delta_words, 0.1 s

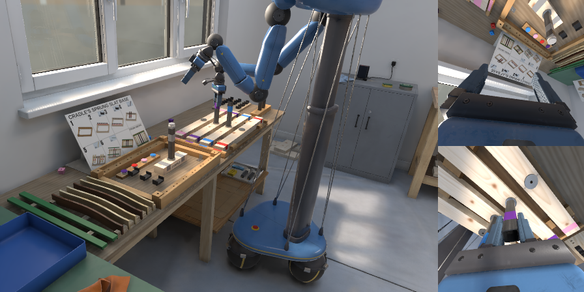R 34 621 1998, 0 100 0, -43 0 90, 30. L -132 389 1630, -58 82 3, -5 0 -100, 94. Base. Camera 790, 3 41 91, 100 -7 0

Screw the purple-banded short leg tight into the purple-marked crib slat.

R right 1 cw 22 open 14 L right 0 B500500500
